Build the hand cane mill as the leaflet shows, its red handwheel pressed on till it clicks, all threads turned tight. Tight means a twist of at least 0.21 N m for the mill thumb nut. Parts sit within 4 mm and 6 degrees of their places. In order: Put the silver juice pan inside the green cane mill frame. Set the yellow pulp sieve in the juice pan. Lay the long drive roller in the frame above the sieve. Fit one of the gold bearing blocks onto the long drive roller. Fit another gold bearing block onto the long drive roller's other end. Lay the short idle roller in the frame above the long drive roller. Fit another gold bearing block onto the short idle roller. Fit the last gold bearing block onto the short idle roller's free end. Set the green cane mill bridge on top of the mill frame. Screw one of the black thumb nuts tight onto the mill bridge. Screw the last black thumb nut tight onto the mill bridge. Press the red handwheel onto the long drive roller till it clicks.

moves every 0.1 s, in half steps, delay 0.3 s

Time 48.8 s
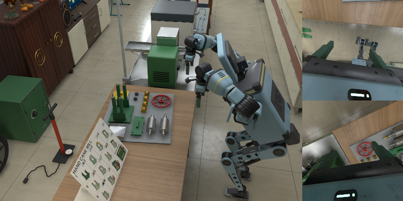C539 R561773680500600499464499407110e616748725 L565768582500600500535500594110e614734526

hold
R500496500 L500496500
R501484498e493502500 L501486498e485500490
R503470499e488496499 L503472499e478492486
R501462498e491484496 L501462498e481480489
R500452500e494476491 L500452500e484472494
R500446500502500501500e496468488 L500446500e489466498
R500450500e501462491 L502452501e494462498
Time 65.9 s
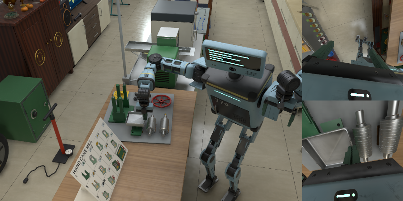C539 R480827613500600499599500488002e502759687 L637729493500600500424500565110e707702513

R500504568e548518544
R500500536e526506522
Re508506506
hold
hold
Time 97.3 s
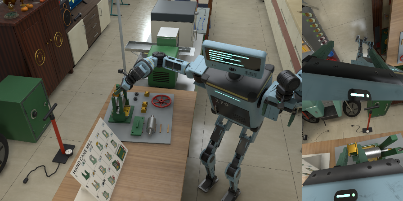C539 R432781628430571507511501599028e505757692 L638729493500600500424500565110e707702514

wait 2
R499512497
R498524496499500497500
R498526496
R500524500
R503532499
R503542499
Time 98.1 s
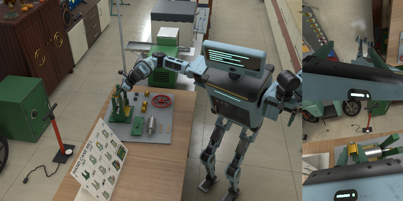C539 R432784628430571507511501599028e505758692 L638729493500600500424500565110e707702514

R501552498
R501560498
R501562498
R503560499
R503552499
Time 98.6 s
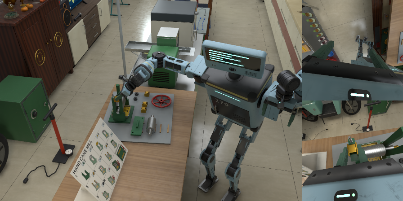C539 R432794628430571507512501599028e506758692 L637729493500600500424500565110e707702514

R504540498
R502524497
R502512497
hold
hold
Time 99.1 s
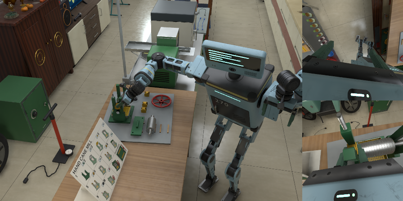C539 R432809628430571508512501599028e505760692 L637729493500600500424500565110e707702514

hold
R501500498498498499512
hold
R502498501500500500500
hold
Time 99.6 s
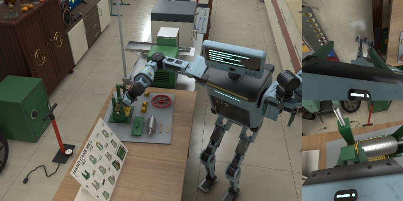C539 R432811627430571507512501599031e505760692 L637729493500600500424500565110e707702514

R500500500
hold
hold
R526476498
R550454497
R573446506
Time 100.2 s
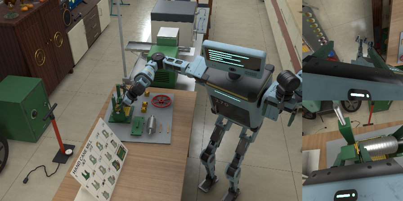C539 R432811627430571507511502599040e505760692 L638729493500600500424500565110e707702514

R585460521500500500506
R575492553e553456554
R557524584e570448564
R549540600e580442561
R546544603e583440553
